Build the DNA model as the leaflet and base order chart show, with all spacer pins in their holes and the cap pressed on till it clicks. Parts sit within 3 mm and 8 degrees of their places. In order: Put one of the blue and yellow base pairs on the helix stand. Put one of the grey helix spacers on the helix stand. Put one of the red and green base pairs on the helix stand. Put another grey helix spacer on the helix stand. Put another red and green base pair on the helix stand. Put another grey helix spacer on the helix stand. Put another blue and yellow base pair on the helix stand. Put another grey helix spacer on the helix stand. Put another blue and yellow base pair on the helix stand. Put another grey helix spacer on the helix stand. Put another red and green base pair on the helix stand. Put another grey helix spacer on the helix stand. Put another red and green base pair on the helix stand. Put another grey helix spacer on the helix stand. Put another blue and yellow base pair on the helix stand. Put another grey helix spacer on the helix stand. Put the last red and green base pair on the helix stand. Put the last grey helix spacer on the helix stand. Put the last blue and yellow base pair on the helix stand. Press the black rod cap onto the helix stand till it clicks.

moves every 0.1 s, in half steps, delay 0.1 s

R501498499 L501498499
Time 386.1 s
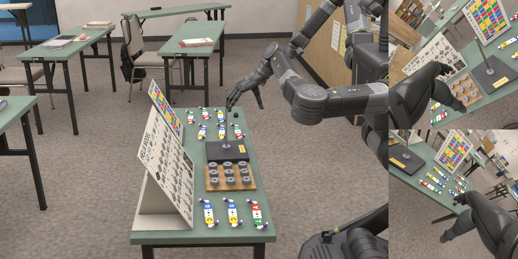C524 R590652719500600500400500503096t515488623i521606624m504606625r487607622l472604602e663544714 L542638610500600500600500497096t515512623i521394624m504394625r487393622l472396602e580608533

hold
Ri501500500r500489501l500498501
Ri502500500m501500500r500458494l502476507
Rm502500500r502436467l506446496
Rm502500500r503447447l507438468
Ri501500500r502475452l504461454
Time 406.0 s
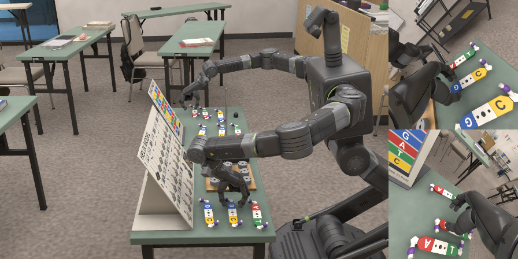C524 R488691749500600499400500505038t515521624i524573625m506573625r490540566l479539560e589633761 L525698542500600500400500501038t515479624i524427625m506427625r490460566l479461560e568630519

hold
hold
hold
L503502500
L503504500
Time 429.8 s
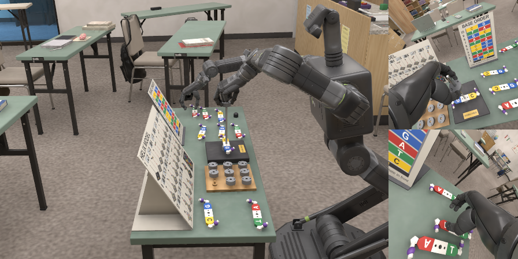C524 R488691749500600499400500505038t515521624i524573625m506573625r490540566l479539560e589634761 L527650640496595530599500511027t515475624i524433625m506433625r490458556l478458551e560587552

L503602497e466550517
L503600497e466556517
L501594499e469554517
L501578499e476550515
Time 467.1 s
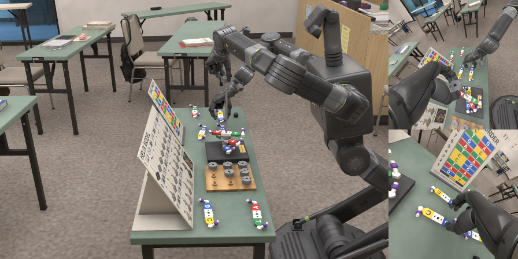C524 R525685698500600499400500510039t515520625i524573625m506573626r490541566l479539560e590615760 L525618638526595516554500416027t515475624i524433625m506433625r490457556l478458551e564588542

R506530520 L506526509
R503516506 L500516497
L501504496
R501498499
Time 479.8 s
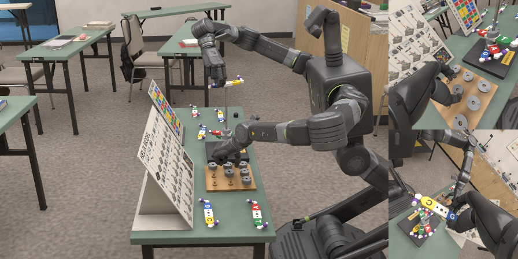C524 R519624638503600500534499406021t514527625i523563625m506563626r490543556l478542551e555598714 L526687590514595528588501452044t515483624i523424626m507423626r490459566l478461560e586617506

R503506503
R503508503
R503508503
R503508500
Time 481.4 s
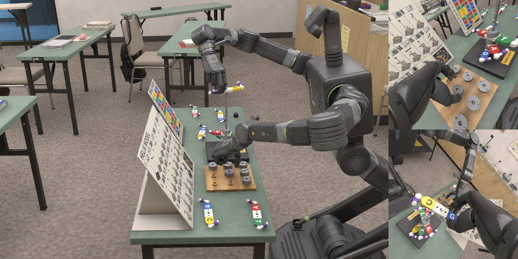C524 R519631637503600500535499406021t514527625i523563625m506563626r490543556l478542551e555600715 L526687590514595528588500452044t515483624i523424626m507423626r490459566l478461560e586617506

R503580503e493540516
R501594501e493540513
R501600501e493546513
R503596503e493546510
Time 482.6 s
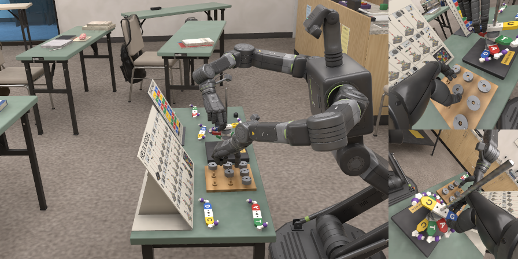C524 R519670638503600500535499406021t514527625i523563625m506563626r490543556l478542551e552619720 L526687590514595528588500452044t515483624i523424626m507423626r490459566l478461560e586617506

R501502501
hold
hold
Rt502520494i499491497m499490496 L503506500497500500500
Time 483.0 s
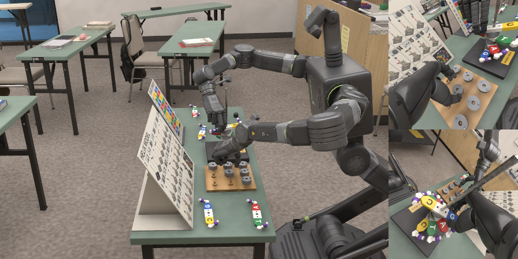C524 R519671637503600500535499406021t514527625i523563625m506563626r490543556l478542551e552619720 L526687590514595528588501452044t515483624i523424626m507423626r490459566l478461560e586617506

Rt501508498i500496499m500496499 L503514500
Rt500499500i500501500m500501500 L501522501
Rt500499500 L500526500
Rt500499500i500502500m500502500 L501526499e494520503
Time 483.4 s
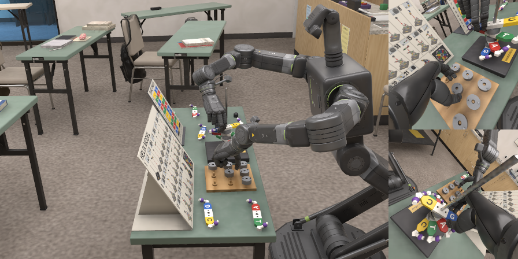C524 R519671637503600500535499406022t514526625i524564625m506564626r490543556l478542551e552619720 L526689590515595527588500452044t515483624i523424626m507423626r490459566l478461560e585618507

R503494503t500498500i500502500m500502500 L503520500t500497500i501503500m500503500e497520500
R504474501t500496500i500505500m500505500 L501512501t500495500i501505500m500505500e497514500
R503454503503500500500t500493500i500508500m500508500r500498503l500499501 L501508501t500495500i500505500m500505500
R496438510t501496500r500498507l500498505 L501500501t500495500i500506500m500506500
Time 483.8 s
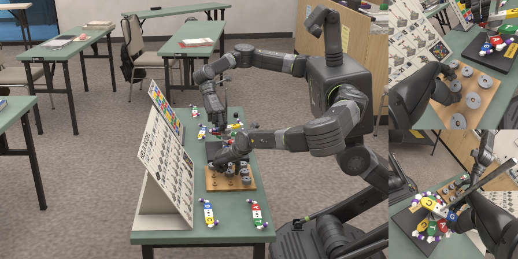C524 R519668638503600500535499406030t514523625i524568625m506568626r490543556l478542551e553617720 L526695590515595527588500452038t515480624i524427626m507427626r490459566l478461560e585622507

R489444520r500500505l500499504 Lt500496500i500506500m500506500
R471462545m500501499r500500503l501499506e506486509 Lt500496500i500506500m500506500
R457478568r500500502e508492514 Lt500499500i500501500m500501500
R464494580r500500502l501499504 Lt501492498i499504499m500504498r500500499l501500499
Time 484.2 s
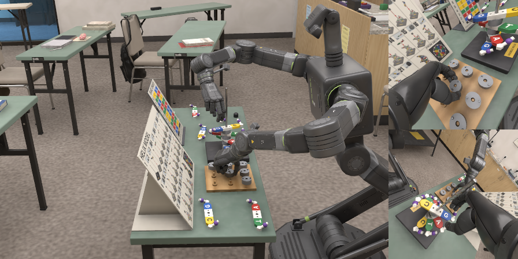C524 R515659644503600501535500406039t515520625i524573625m506573625r490541562l479540556e554613722 L526695590514595527588500452030t515477625i524432626m507432626r490459566l478461560e585622506

R482504579500502500500r500500502l500500502 Lt502483496i499508498m499507497r500500497l501500497
R495508558500512500500r500500502l500500502 Lt502478494i498511497m499510496
R501502533499522501500l500500501 L501494501r500500497
R504502518501528501500 L501472501t502479494i498513496m500511496r500500497l501499497
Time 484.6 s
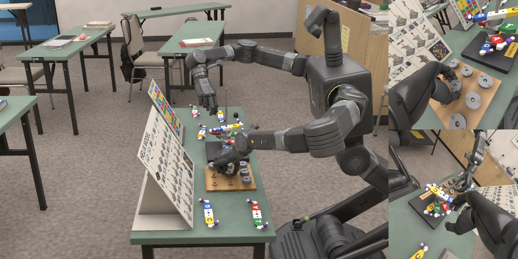C524 R511659657503600501532500405039t515520625i524573625m506573625r490541564l479539559e557615728 L526695590515595527588500452028t515475624i524432626m506433625r490460564l479461557e585622506

R506504520501532501500r500499501e525490537 L501446504
R508508534500534500500 L503424511t502479494r500500497
R511512554499536501500 L503414520500502500500r500499497l500500498
R512516569499536501500 L500428523500510500500
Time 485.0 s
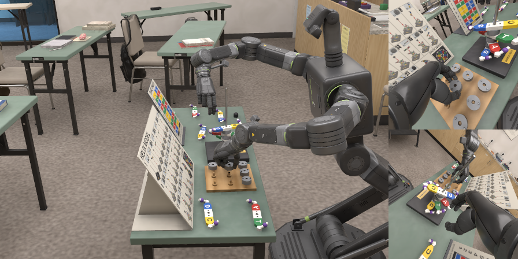C524 R512661663503600500506500400039t515520625i524573625m506573625r490540566l479539560e565614740 L526683591514595527588500452027t515475624i524433625m506433625r490460560l479460554e587618506

R514516574500538500500 L501448524500518500500m500510497r500499497l500500498e486478511
R514518574500538500500e559502557 L500442534499524499500e474472517
R512518572501538501500 L500424545499526499500e467466524
R514518571501538501500 L500408554500528500500r500499498l500499499e464466532
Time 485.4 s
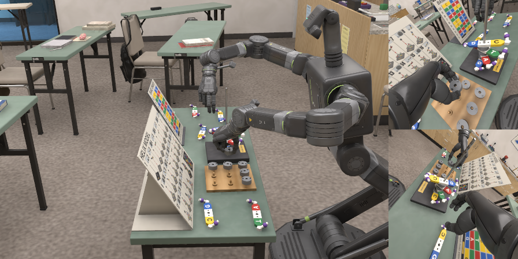C524 R514665676503600499482500402039t515520625i524573625m506573625r490540566l479539560e574615750 L526672596518595525582500443027t515475624i524433625m506433625r490459558l479460552e584614508

R515520572500540500500 L501400558500532500500e462468535
R514516571499540501500 L501398561500532500500e457464545
R512518572500538500500 L501398561501532499500e456464549
R514520571503538500500 L502400559501532499500e459464552
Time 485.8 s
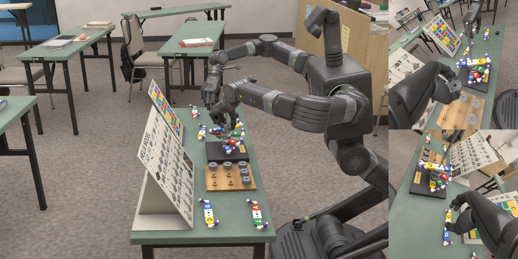C524 R517669693502600499452499412039t515520625i524573625m506573625r490540566l479539560e591618761 L526650609523595519566499425027t515475624i524433625m506433625r490458556l478459551e574605519

R512514569501538501500 L501398558501532501500
R515520569501538501500 L502408554500530500500
R514518571501540501500 L501416550500526500500
R514518571500540500500 L501436538500524500500
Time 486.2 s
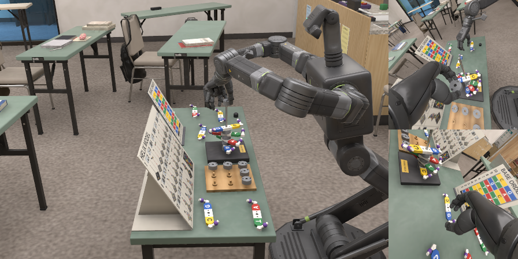C524 R519674709501600499429500429039t515520625i524573625m506573625r490540566l479539560e603621767 L526630621527595514547499412027t515475624i524433625m506433625r490458556l478459551e565598531

R512518569500538500500 L503450534500524500500
R514518568503538500500 L501456547e478478552
R514516568503538500500 L502460562e480472559
R514516571501538501500 L504480566e484478552
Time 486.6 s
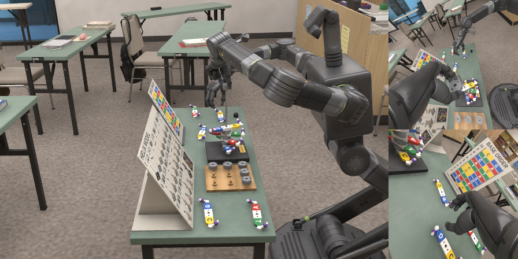C524 R522678724501600499412500452039t515520625i524573625m506573625r490540566l479539560e614625769 L526619631529595510535499406027t515475624i524433625m506433625r490458556l478459551e560593542

R512516567501538501500 L504504558e484490544
R510512550501534499500 L501520533
R507506530501532499500 L501526510503500500500
R504502518501534501500 L500518497
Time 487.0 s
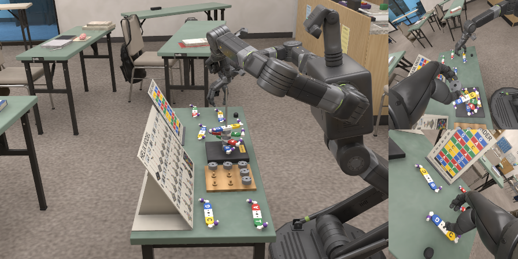C524 R524681735500600499404500474039t515520625i524573625m506573625r490540566l479539560e620627770 L527620641529595510535499406027t515475624i524433625m506433625r490458556l478459551e558592548

R504502516501534501500 L501506496
R506504520503528500500
R507510530501520499500
R510520544500510500500
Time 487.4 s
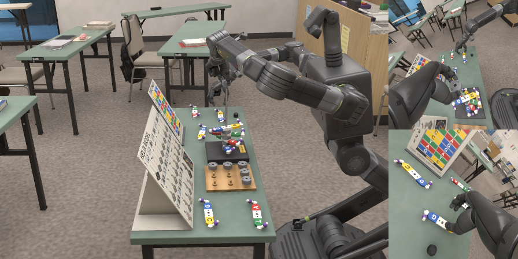C524 R525683741500600500400500498039t515520625i524573625m506573625r490540566l479539560e622628770 L526622641529595511535500406027t515475624i524433625m506433625r490458556l478459551e558594547

R511528554
R508530542
R505526523
R503514506
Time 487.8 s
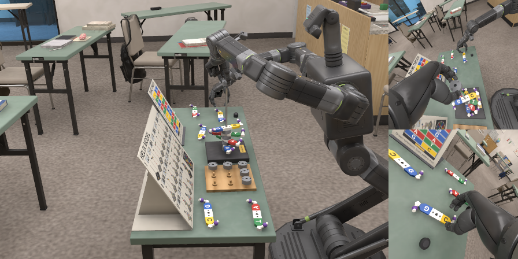C524 R526689750500600499400500501039t515520625i524573625m506573625r490540566l479539560e626629770 L526623641529595511535500406027t515475624i524433625m506433625r490458556l478459551e558594547

hold
hold
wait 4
R501496496 L504498496
L503498494
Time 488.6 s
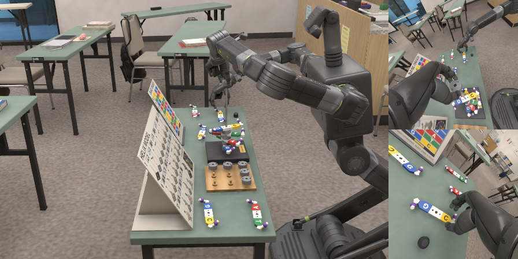C524 R526690750500600500400500501039t515520625i524573625m506573625r490540566l479539560e626629770 L526623641529595511535500406027t515475624i524433625m506433625r490458556l478459551e558594547

R501496496
hold
Lt503478494r499499500l500499500
hold
L501498499500498500500
